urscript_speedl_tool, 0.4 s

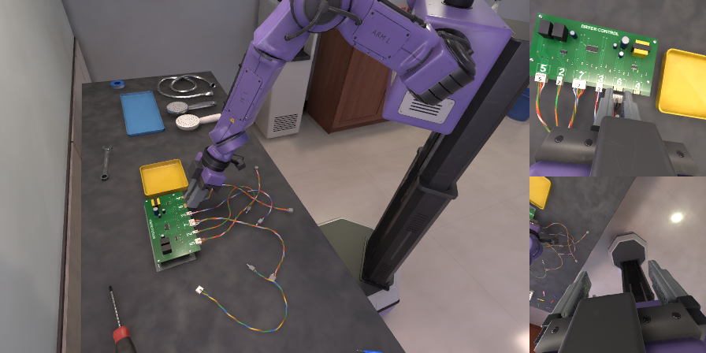R 97 177 845, 0 100 0, 36 0 93, 94. L -145 578 516, -45 87 -20, -41 0 91, 17. Camera 1421, 6 68 73, 100 -8 0

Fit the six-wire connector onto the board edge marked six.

speedl(in_tool([0.000, 0.000, 0.000, 0.00, 0.00, 0.00]), a=5) # right
rq_move(0) # right
speedl(in_tool([0.000, 0.000, 0.000, 0.00, 0.00, 0.00]), a=5) # left
rq_move(255) # left
